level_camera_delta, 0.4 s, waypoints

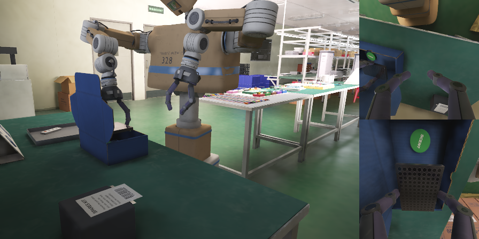R -242 245 944, 15 98 -16, 75 -1 67, 78, tips 0 -49 146, 0 46 146. L -10 166 881, -28 95 -10, 81 18 -56, 34, tips 0 25 146, 0 -25 147. Base. Camera 1159, 0 23 97, 100 -1 0

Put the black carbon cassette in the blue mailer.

R497542499499500500485t500516499i500479498 L500500500i500500500 B500500500
